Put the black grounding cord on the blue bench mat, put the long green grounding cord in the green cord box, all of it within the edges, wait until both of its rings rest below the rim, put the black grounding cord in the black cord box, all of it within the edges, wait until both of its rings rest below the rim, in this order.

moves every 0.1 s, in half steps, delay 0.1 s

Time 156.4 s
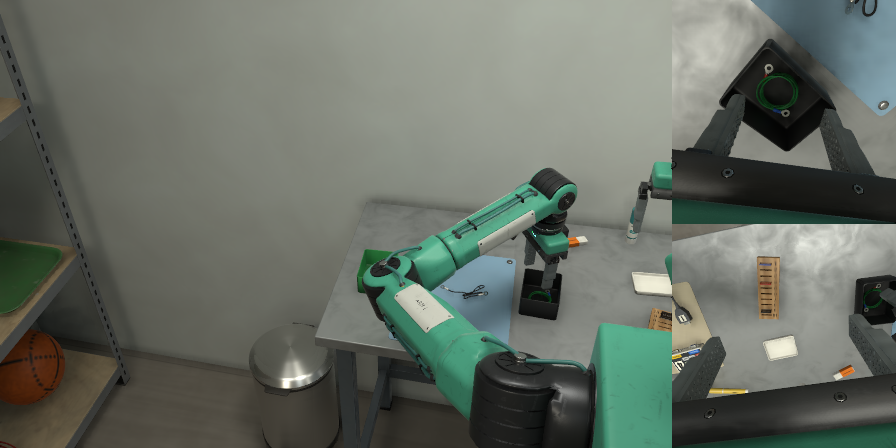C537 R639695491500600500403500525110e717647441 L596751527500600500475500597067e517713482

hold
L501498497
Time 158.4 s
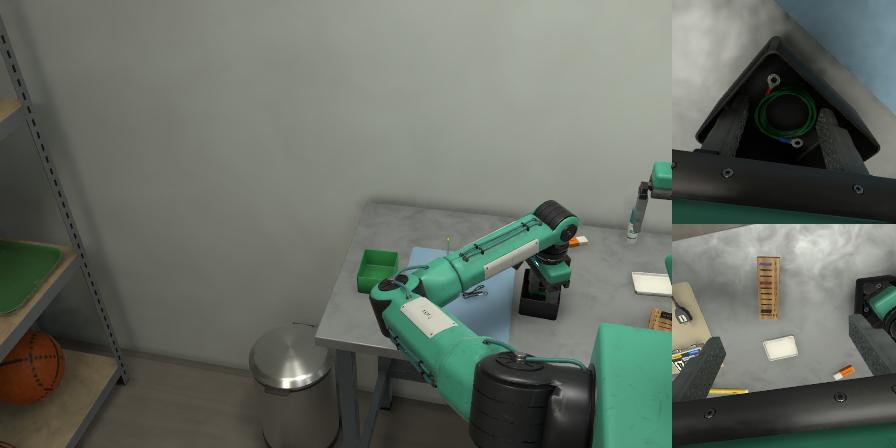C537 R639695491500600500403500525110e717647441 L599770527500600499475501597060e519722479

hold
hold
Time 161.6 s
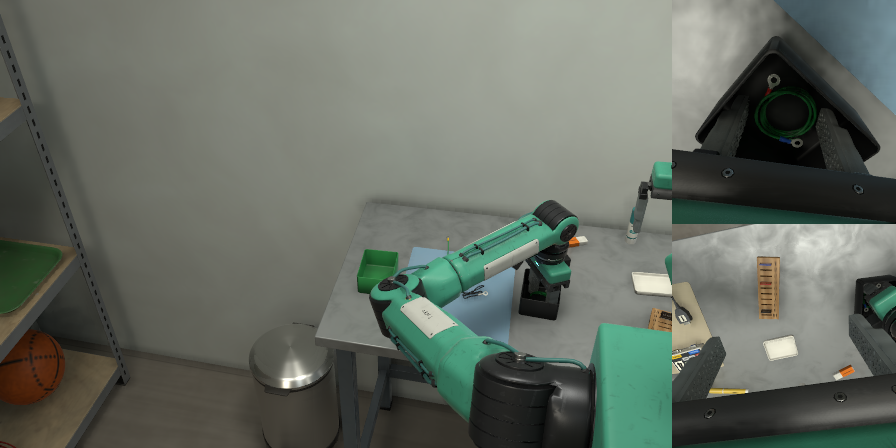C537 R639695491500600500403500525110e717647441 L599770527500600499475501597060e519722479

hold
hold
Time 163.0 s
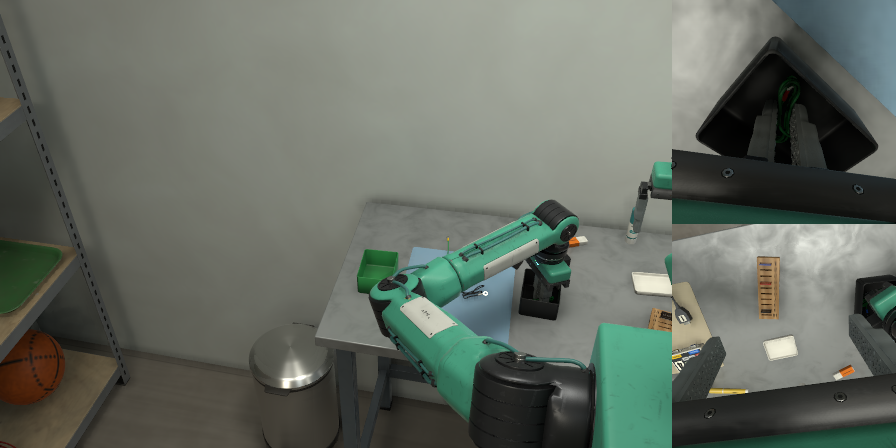C537 R638695491500600500403500525110e717647441 L599769527500600500475500597011e519722479

hold
hold
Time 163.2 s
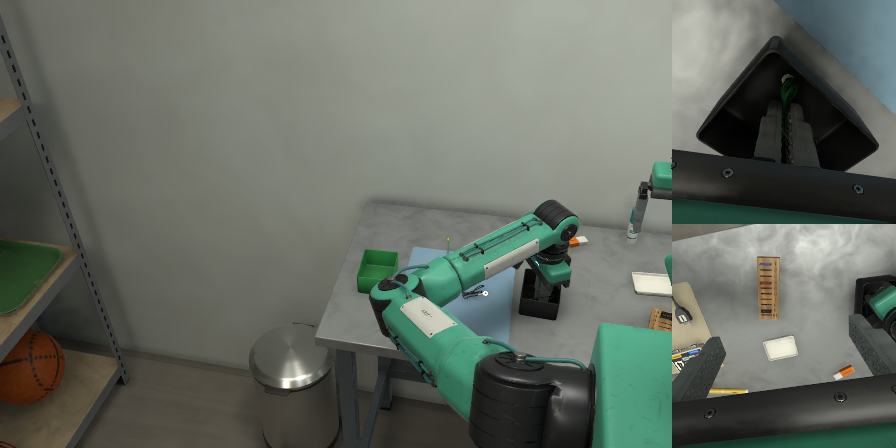C537 R638695491500600500403500525110e717647441 L599769527500600500475500597005e519722479

hold
L500498500500500500490
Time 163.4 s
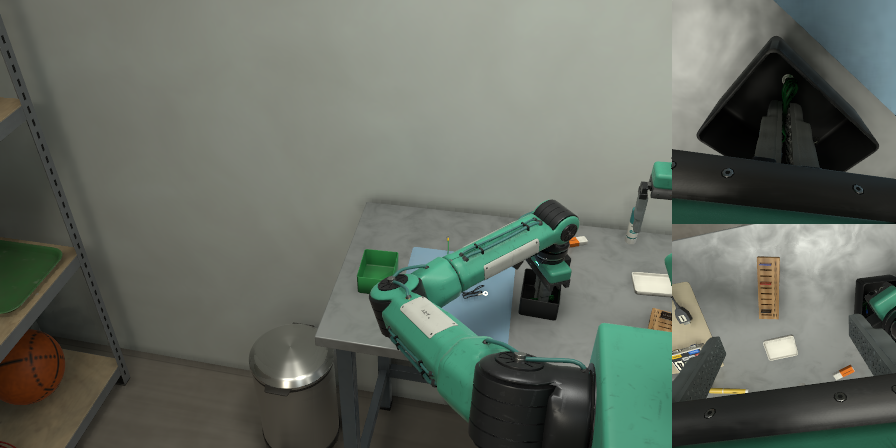C537 R638695491500600500403500525110e717647441 L599769527500600500475500597005e519722479

hold
L501496497
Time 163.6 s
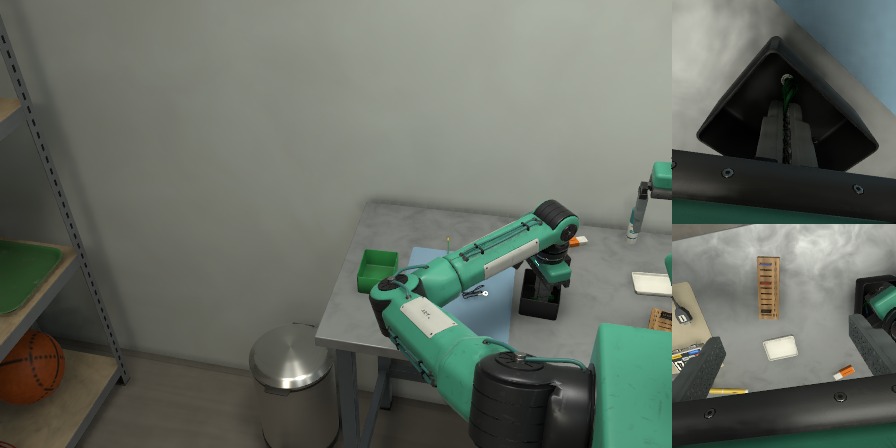C537 R638695491500600500403500525110e717647441 L599769527500600500475500597003e519722480

L501478497
L501456497
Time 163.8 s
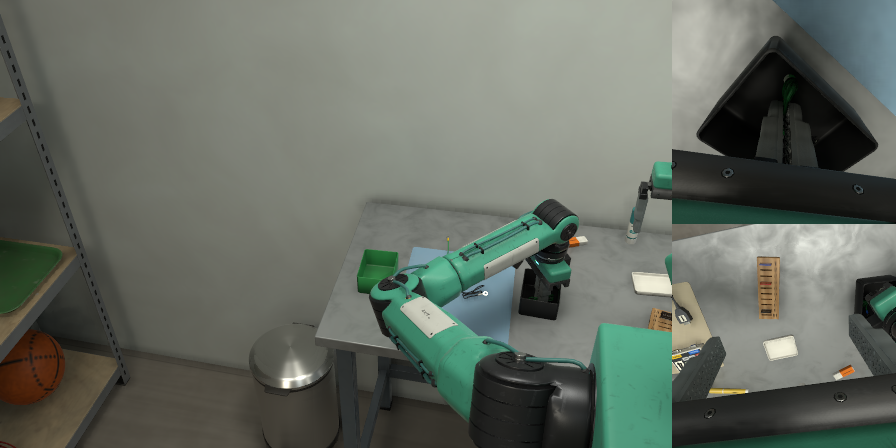C537 R638695491500600500403500525110e717647441 L599769527500600500475500597003e519722480

L501428497
L498406496
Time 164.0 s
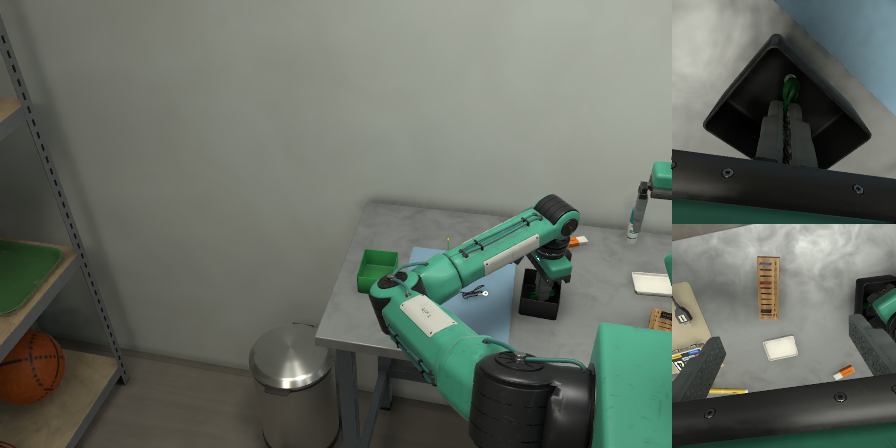C537 R638695491500600500403500525110e717647441 L599765527500600500475500597003e519720480

L489396501501498502500e493438519
L473404504e479426516
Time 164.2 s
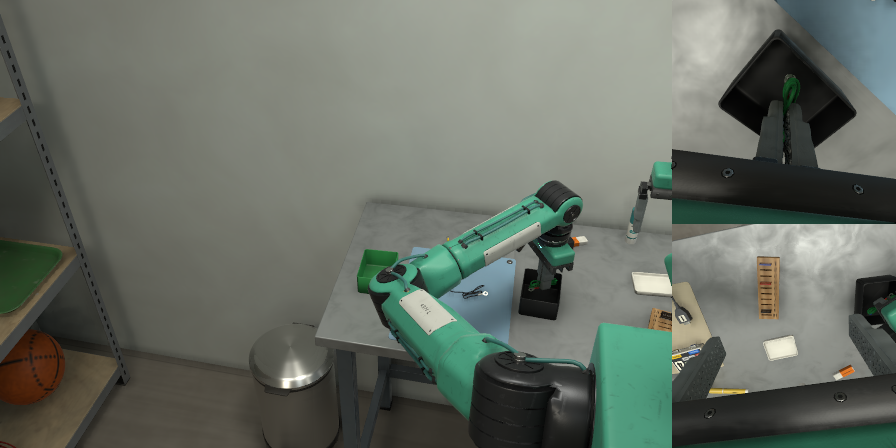C537 R638695491500600500403500525110e717647441 L599755527500600500475500597003e519716482

L442438513500492500500e457454498
L411476521499488498500e441484481
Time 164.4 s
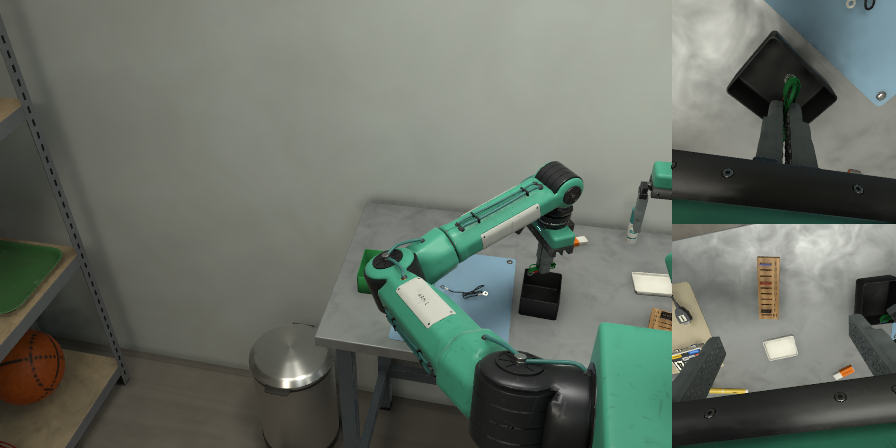C537 R639695491500600500403500525110e717647441 L595743528500600501474499596003e513706483

L394494524497486499500e435494473
L394498524500486500500e437490472
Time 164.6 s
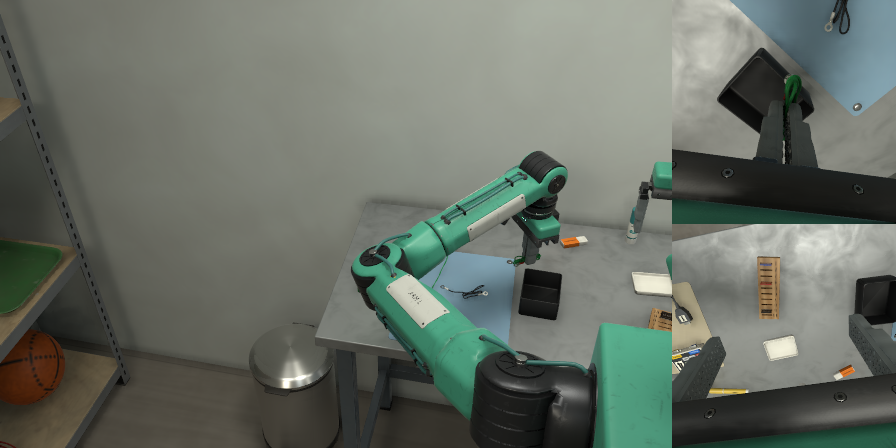C537 R639695491500600500403500525110e717647441 L587742530500600500470500595003e509706481

L396500523501486502500
L397500525501486502500
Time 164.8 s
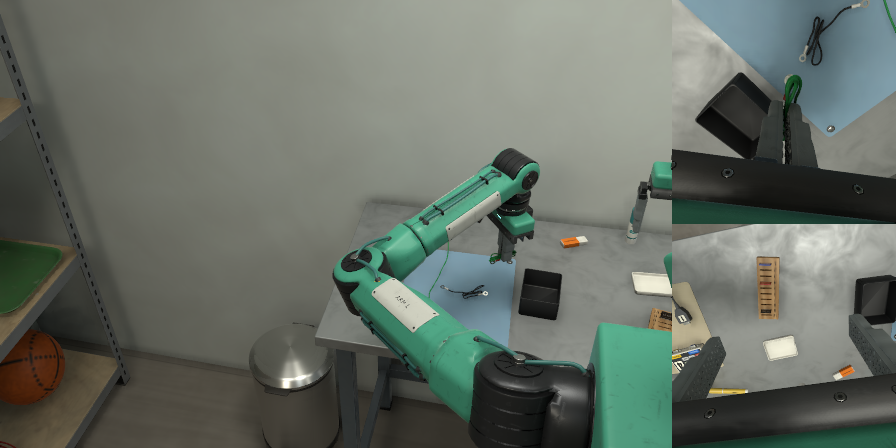C537 R638695491500600500403500525110e717647441 L575742533500600500465500594003e502705478

L397500525500486500500
L397500525500486500500
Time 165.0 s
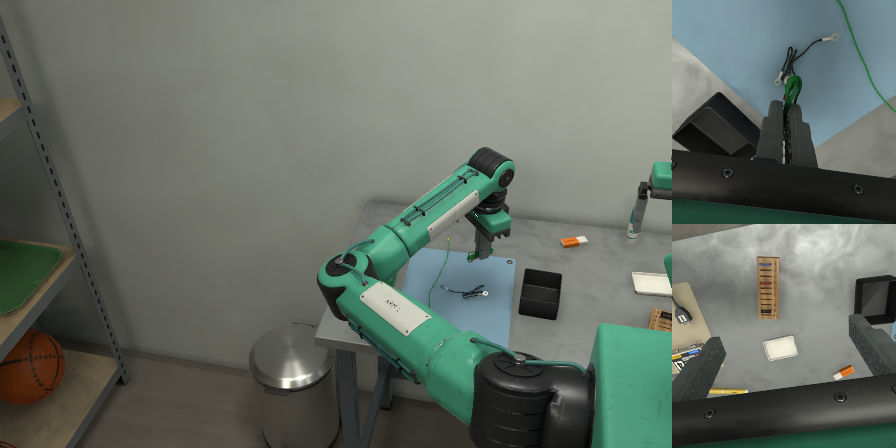C537 R638695491500600500403500525110e717647441 L563742536500600500460500592003e495704474

L396500523501486502500
L396500523501486502500
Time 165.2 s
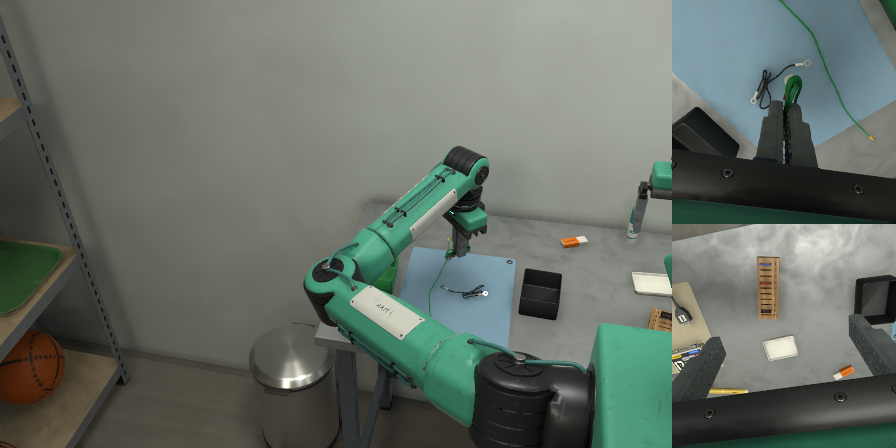C537 R638695491500600500403500525110e717647441 L549742539500600500454500589003e488703469

L397500525500486500500
L397500525500486500500e473486479
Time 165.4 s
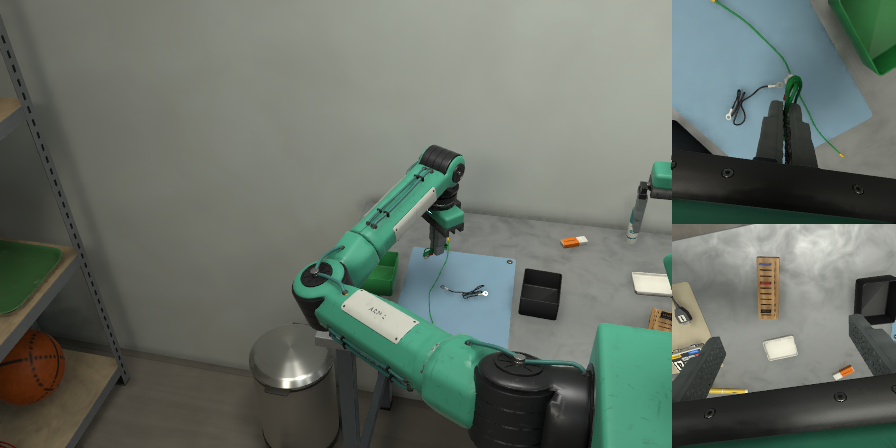C537 R638695491500600500403500525110e717647441 L540742541500600500450500587003e485702467

L401500523501488502500e476482482
L408498520501488502500e482488484
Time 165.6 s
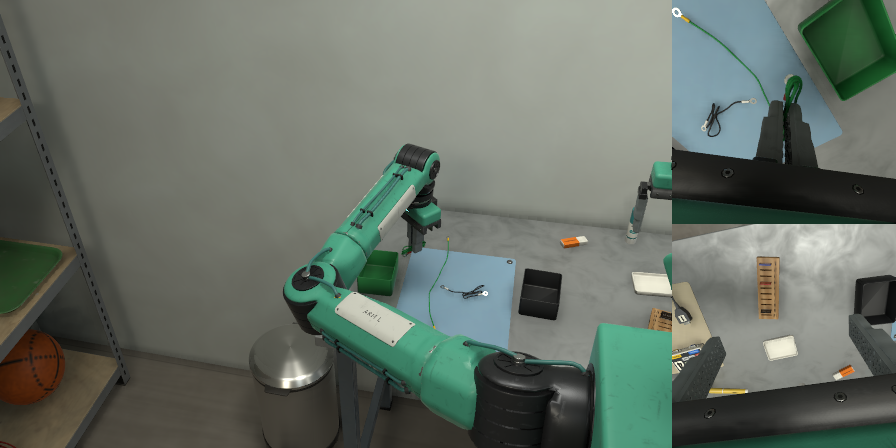C537 R638695491500600500403500525110e717647441 L529743544500600499446501584003e482701465

L430498515502490499500
L454498510502494499500
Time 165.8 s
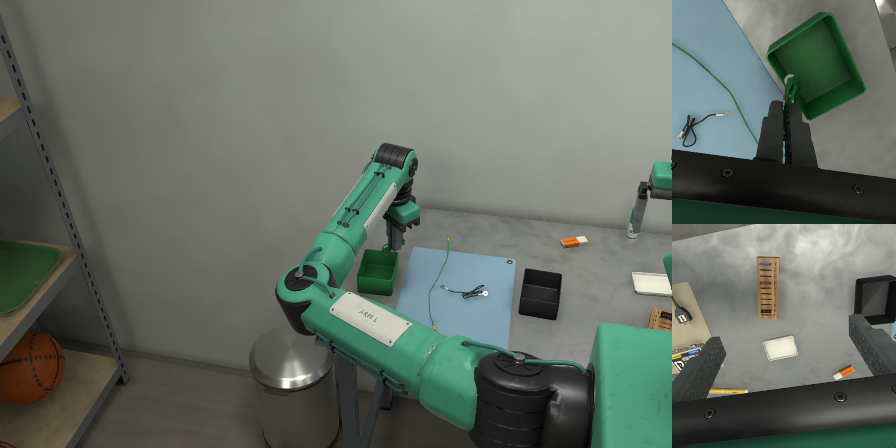C537 R638695491500600500403500525110e717647441 L518743547500600500442500582003e480699463

L477496504501496502500
hold
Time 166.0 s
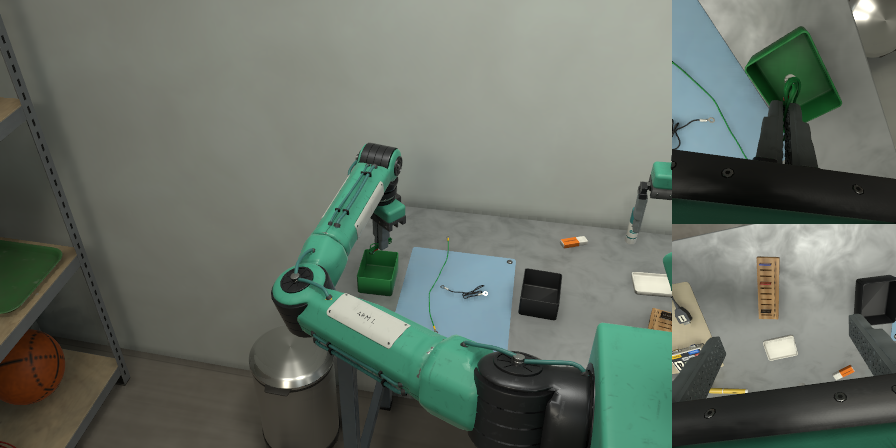C537 R638695491500600500403500525110e717647441 L512743548501600500440500580003e478699462

hold
hold
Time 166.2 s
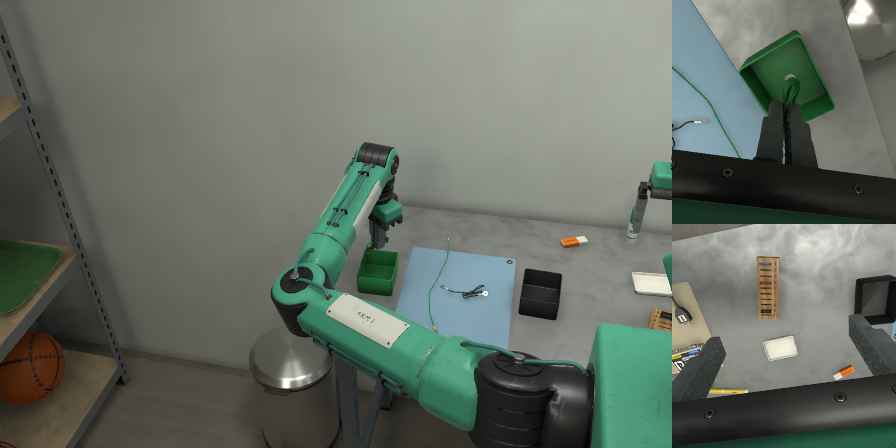C537 R638695491500600500403500525110e717647441 L511743549500600500439500580003e478698462

hold
L499518498
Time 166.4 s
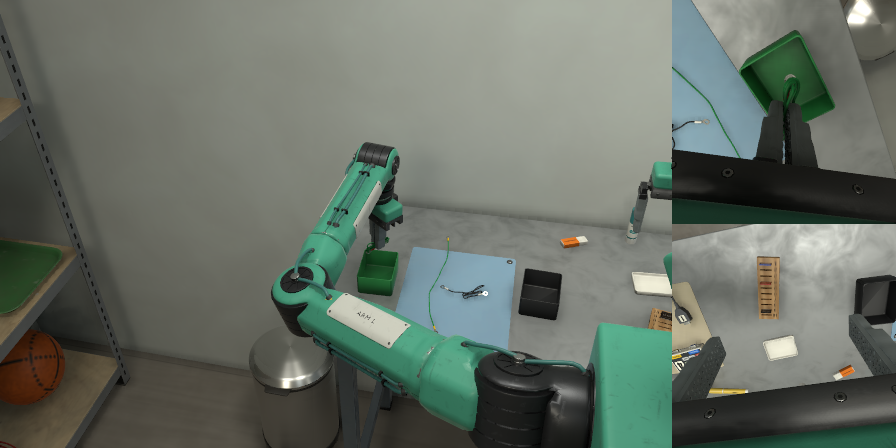C537 R638695491500600500403500525110e717647441 L511743549500600500440500580003e478698462

L499538498
L499552498
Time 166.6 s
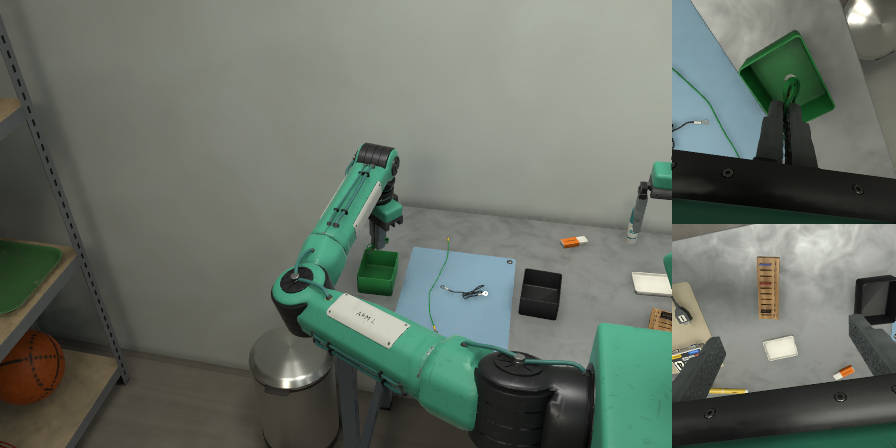C537 R638695491500600500403500525110e717647441 L511745549500600500440500580003e478699462

L499556498
L501560497
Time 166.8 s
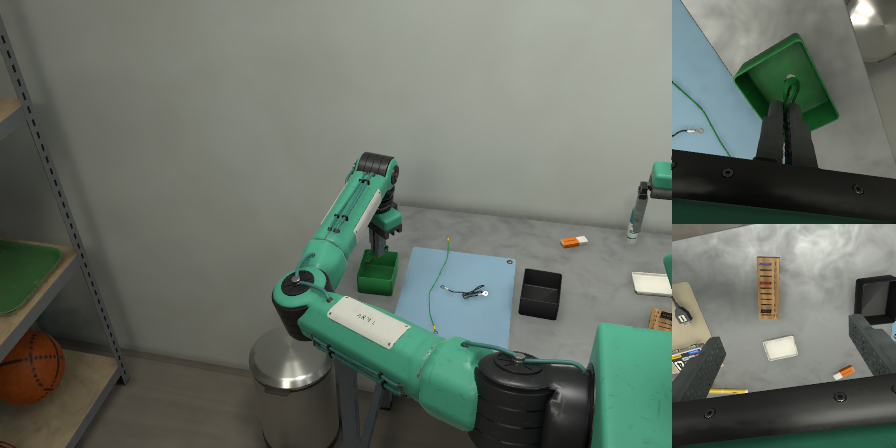C537 R638695491500600500403500525110e717647441 L511752549500600500440500580003e479702461

L501558497
L501550497
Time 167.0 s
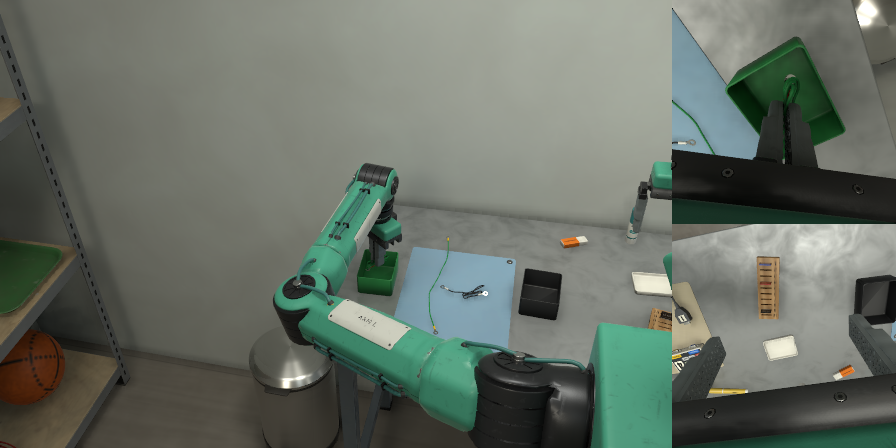C537 R638695491500600500403500525110e717647441 L511757549500600500440500580003e479703461

L501540497
L501528497
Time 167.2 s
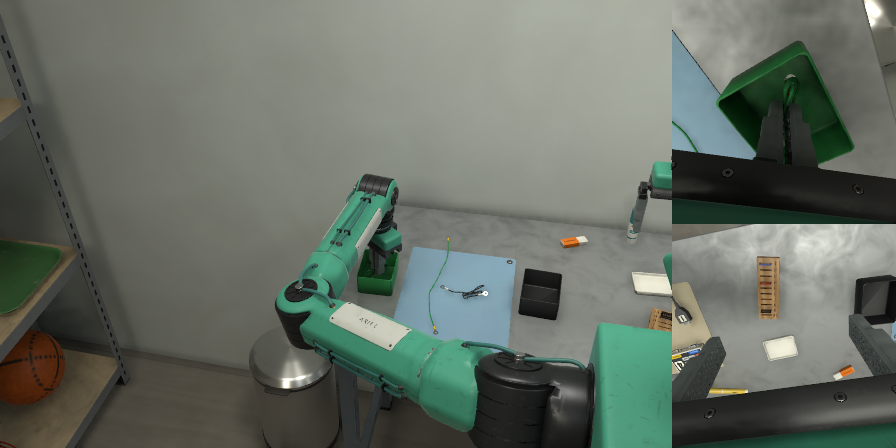C537 R638695491500600500403500525110e717647441 L511764549500600500440500580003e479706461

L501520497500500500518
L502510499
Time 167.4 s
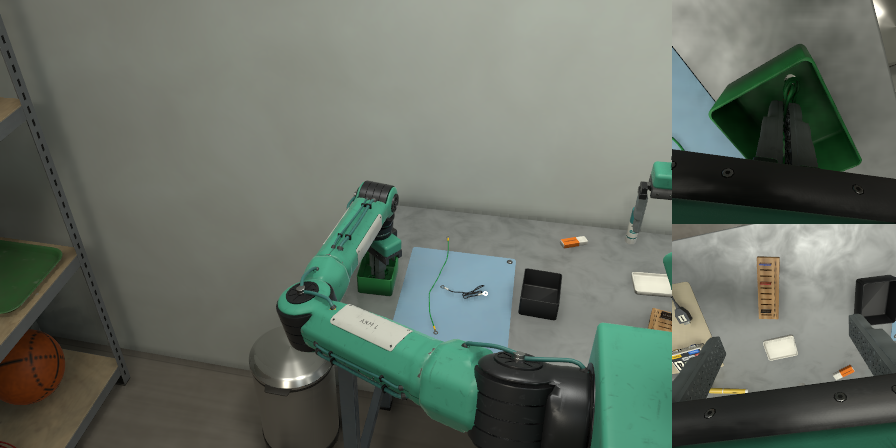C537 R638695491500600500403500525110e717647441 L511767549500600500440500580003e480707461

hold
hold
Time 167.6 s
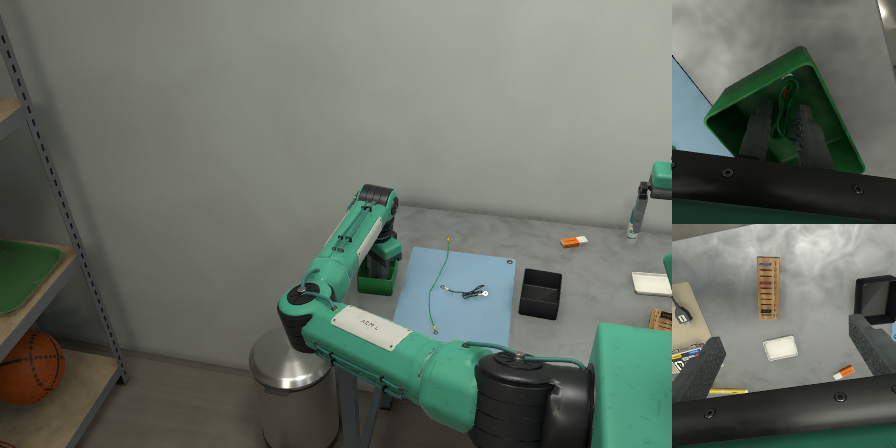C537 R638695491500600500403500525110e717647441 L511769549500600500440500580021e480707461

hold
hold
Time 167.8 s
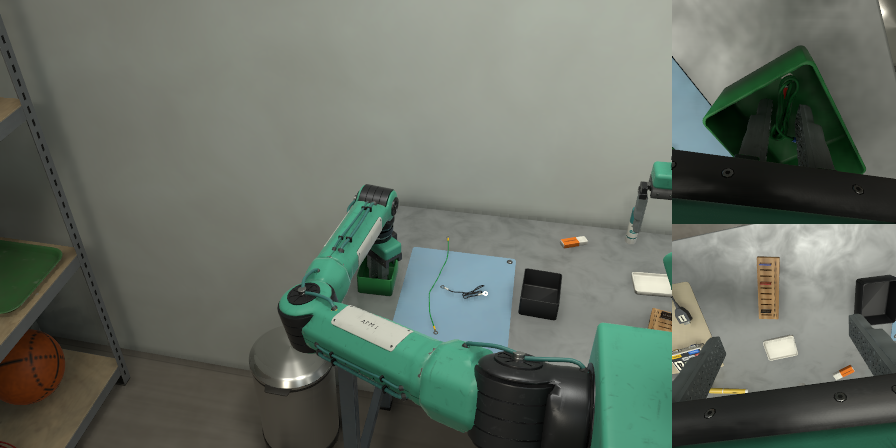C537 R638695491500600500403500525110e717647441 L511769549500600500440500580021e480707461

hold
hold
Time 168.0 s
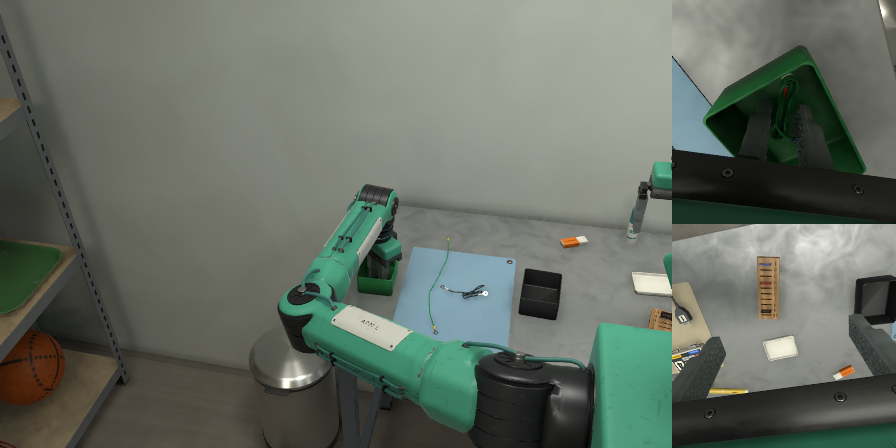C537 R638695491500600500403500525110e717647441 L511769549500600500440500580021e480707461

hold
hold
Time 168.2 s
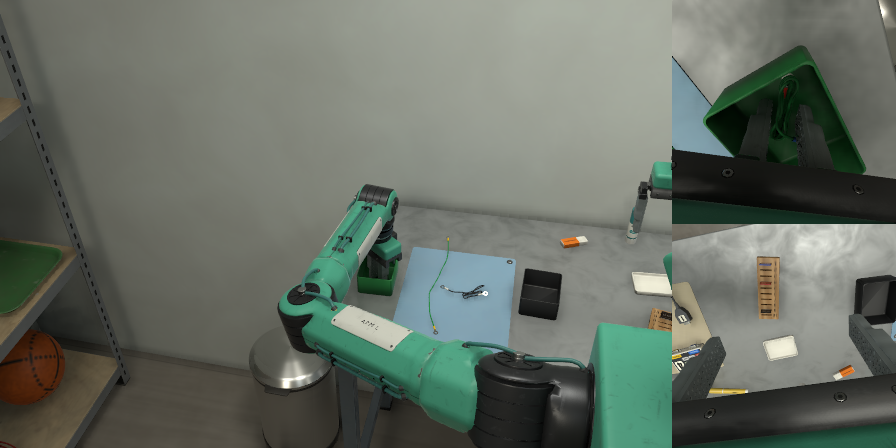C537 R638695491500600500403500525110e717647441 L511769549500600500440500580021e480707461

hold
L501476497
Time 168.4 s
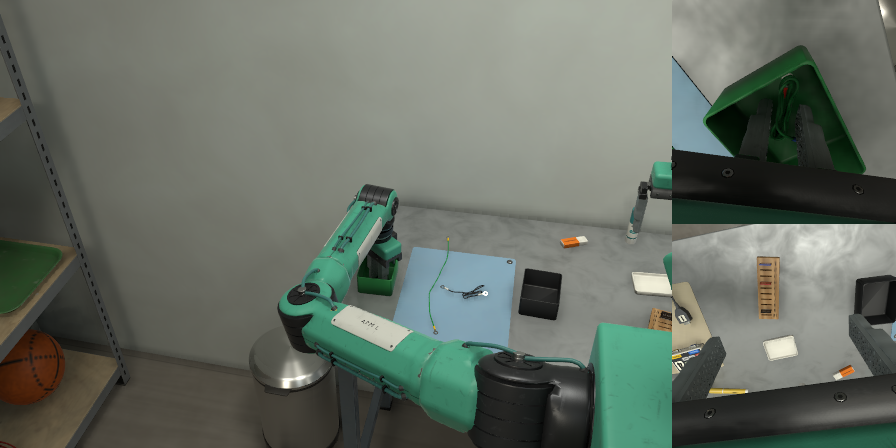C537 R638695491500600500403500525110e717647441 L511769549500600500440500580021e480707461

L501452497
L503424497
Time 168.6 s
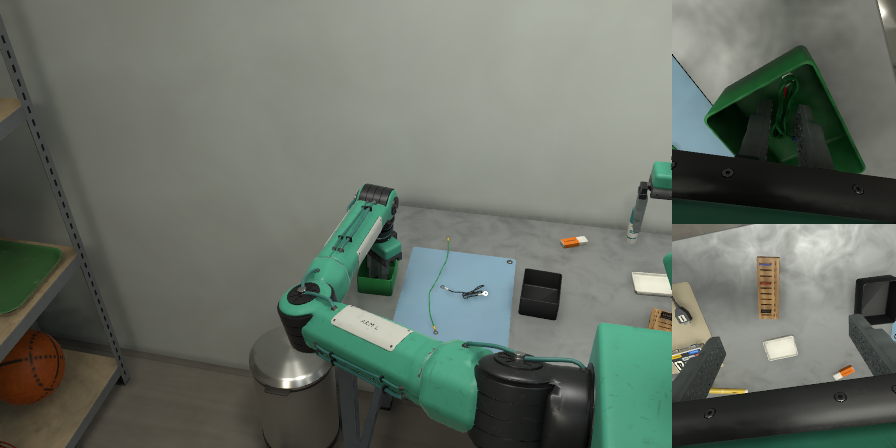C537 R638695491500600500403500525110e717647441 L511767549500600500440500580021e480707461

L512410492500502500529e500472509
L545428484500512500500e506478513
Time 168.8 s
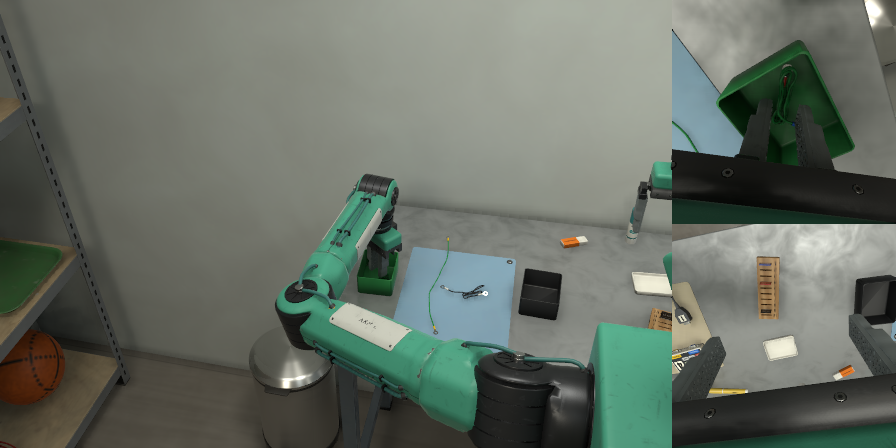C537 R638695491500600500403500525110e717647441 L511757549500600500440500580021e479703461

L579460475500524500500e514494516
L599486470500528500500e523506520
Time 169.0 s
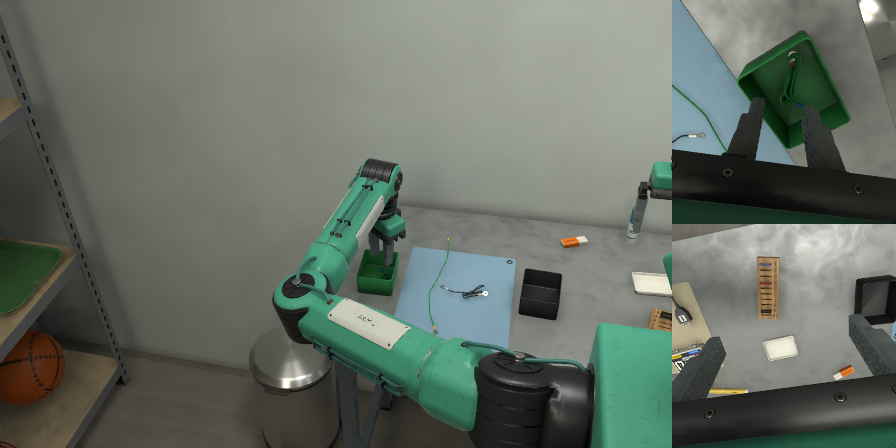C537 R638695491500600500403500525110e717647441 L515751547500600500443500582045e479702461

L605498470500530500500e528512522
L609502468500530500500e535514528
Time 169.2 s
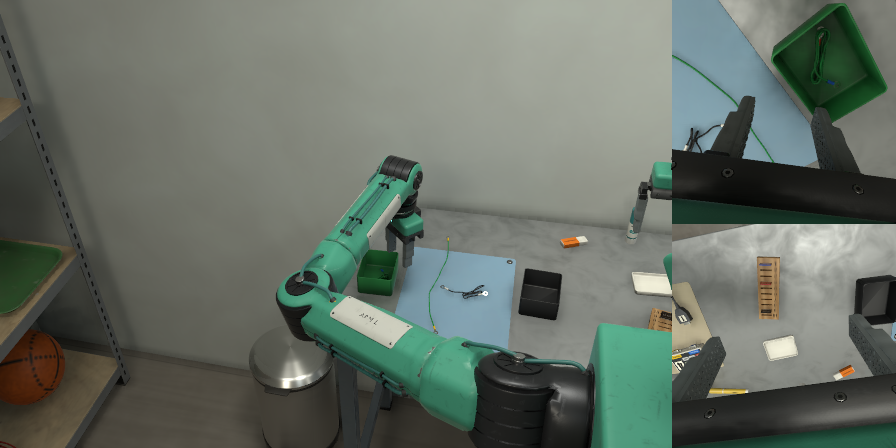C537 R638695491500600500403500525110e717647441 L526750544500600500452500588050e481702463

L606502467500530500500e537514529
L604502468500528500500
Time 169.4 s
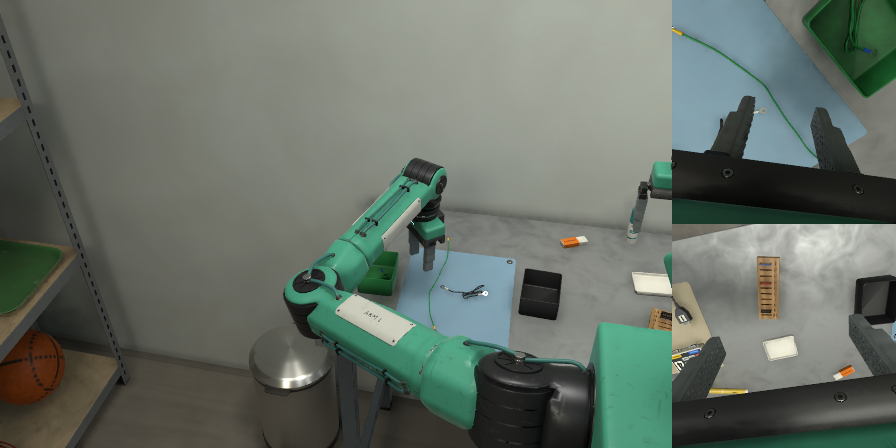C537 R638696491500600500403500525110e717647441 L541750540500600501465499594050e485704467

L597502471500526500500
L575500477500520500500
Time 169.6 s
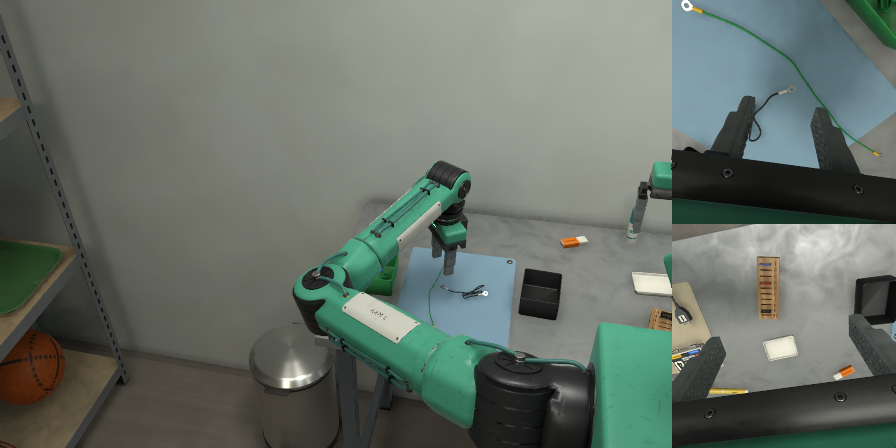C537 R638695491500600500403500525110e717647441 L549751538500600501473499596050e488705468

L550500484499514498500
L526498490499508498500
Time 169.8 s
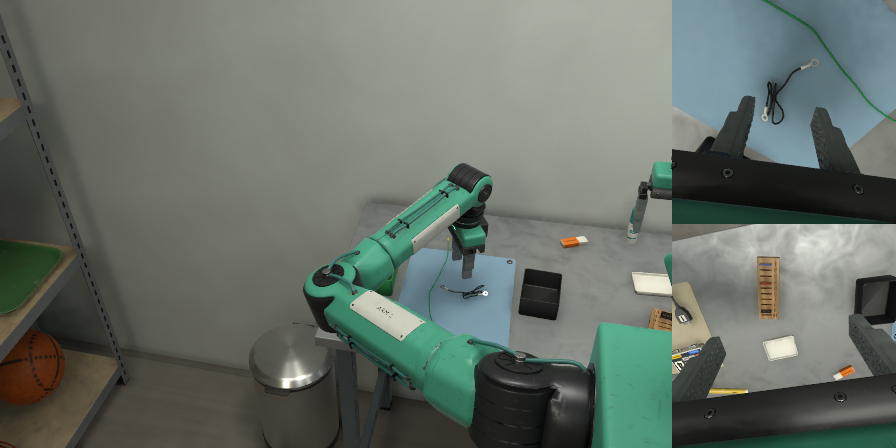C537 R638695491500600500403500525110e717647441 L558751536499600501481499598050e491706471

L508498494
hold
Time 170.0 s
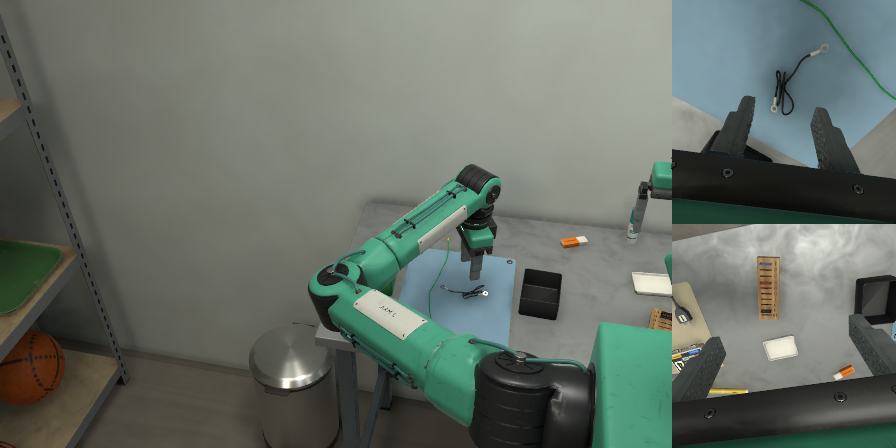C537 R638695491500600500403500525110e717647441 L561751535500600500484500599050e493707472

hold
L502518499500500500485
